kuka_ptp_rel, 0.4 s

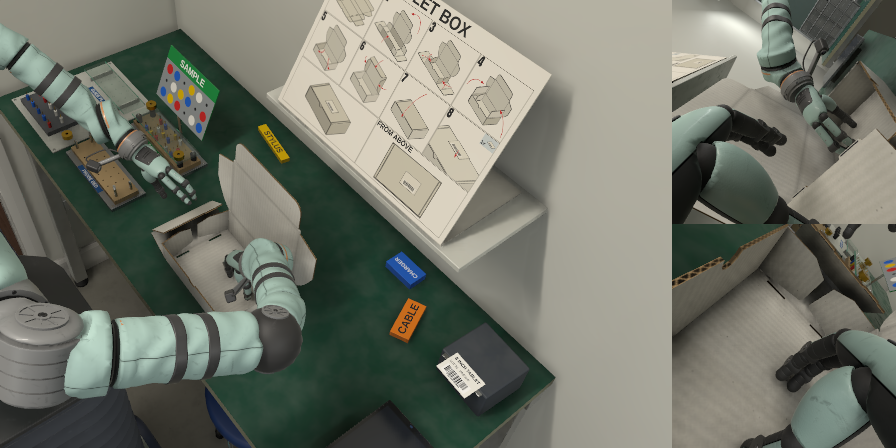R joints 68 35 -92 78 111 -32 -34, 457 -27 15, 0 0 -100, 12 99 0, 52, tips 12 6 105, 18 71 105, 3 71 105. L joints 66 70 -100 102 22 27 22, 438 164 118, 25 -44 -86, -19 85 -49, 81, tips 13 7 104, 18 -86 105, 3 -86 106. Torso joints 298. Base. Camera 11 -763 1216, 45 47 -76, 77 -63 6

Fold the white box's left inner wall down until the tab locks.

R: PTP_REL {A1 0.02, A2 -0.07, A3 0.01, A4 -0.08, A5 0.02, A6 -0.03, A7 0.02}
R: GRIP(53.6)
L: PTP_REL {A1 -2.12, A2 -1.26, A3 0.61, A4 -3.72, A5 -1.13, A6 6.95, A7 -1.10}
L: GRIP(80.5)
